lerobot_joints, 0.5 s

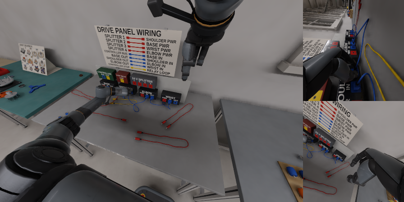R joints 117 54 -66 102 -89 96 -106, 436 28 444, 0 0 -100, 100 0 0, 16, tips 17 24 124, 26 69 125, 6 44 75, -13 40 67. L joints 24 53 -25 47 -39 54 29, 675 429 50, 77 -5 -63, -13 96 -24, 0, tips 16 -36 123, 25 -60 124, 6 -45 64, -14 -43 57. Torso joints 689. Base. Head 20 44. Camera 127 29 598, 67 25 -70, 35 -94 0
{"right_j1.pos": 116.6, "right_j2.pos": 54.2, "right_j3.pos": -66.2, "right_j4.pos": 102.1, "right_j5.pos": -89.5, "right_j6.pos": 96.0, "right_j7.pos": -105.9, "right_grip.pos": 17, "right_thumb_x.pos": 17.1, "right_thumb_y.pos": 23.8, "right_thumb_z.pos": 123.8, "right_index_x.pos": 25.5, "right_index_y.pos": 68.9, "right_index_z.pos": 124.7, "right_middle_x.pos": 5.6, "right_middle_y.pos": 44.1, "right_middle_z.pos": 75.3, "right_ring_x.pos": -13.1, "right_ring_y.pos": 40.1, "right_ring_z.pos": 67.0, "left_j1.pos": 24.3, "left_j2.pos": 53.1, "left_j3.pos": -25.0, "left_j4.pos": 46.8, "left_j5.pos": -38.6, "left_j6.pos": 54.0, "left_j7.pos": 28.6, "left_grip.pos": 0, "left_thumb_x.pos": 15.9, "left_thumb_y.pos": -35.6, "left_thumb_z.pos": 122.8, "left_index_x.pos": 24.6, "left_index_y.pos": -59.5, "left_index_z.pos": 124.5, "left_middle_x.pos": 5.6, "left_middle_y.pos": -44.7, "left_middle_z.pos": 63.8, "left_ring_x.pos": -13.6, "left_ring_y.pos": -43.0, "left_ring_z.pos": 56.7, "t1.pos": 689.0, "forward.pos": 0.0, "left.pos": 0.0, "turn_left.pos": 0.0, "pan.pos": 20.3, "tilt.pos": 44.0}

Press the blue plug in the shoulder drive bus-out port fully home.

{"right_j1.pos": 116.4, "right_j2.pos": 54.0, "right_j3.pos": -66.4, "right_j4.pos": 101.6, "right_j5.pos": -89.7, "right_j6.pos": 95.8, "right_j7.pos": -106.3, "right_grip.pos": 17, "right_thumb_x.pos": 17.1, "right_thumb_y.pos": 23.9, "right_thumb_z.pos": 123.8, "right_index_x.pos": 25.4, "right_index_y.pos": 69.2, "right_index_z.pos": 124.8, "right_middle_x.pos": 5.6, "right_middle_y.pos": 44.1, "right_middle_z.pos": 75.4, "right_ring_x.pos": -13.1, "right_ring_y.pos": 40.1, "right_ring_z.pos": 67.1, "left_j1.pos": 28.4, "left_j2.pos": 51.2, "left_j3.pos": -26.8, "left_j4.pos": 41.0, "left_j5.pos": -38.6, "left_j6.pos": 55.7, "left_j7.pos": 27.6, "left_grip.pos": 0, "left_thumb_x.pos": 24.1, "left_thumb_y.pos": -75.1, "left_thumb_z.pos": 99.9, "left_index_x.pos": 21.6, "left_index_y.pos": -19.6, "left_index_z.pos": 97.5, "left_middle_x.pos": 5.6, "left_middle_y.pos": -44.8, "left_middle_z.pos": 63.7, "left_ring_x.pos": -13.5, "left_ring_y.pos": -43.1, "left_ring_z.pos": 56.7, "t1.pos": 689.0, "forward.pos": -0.2, "left.pos": 0.0, "turn_left.pos": 0.1, "pan.pos": 20.3, "tilt.pos": 44.0}
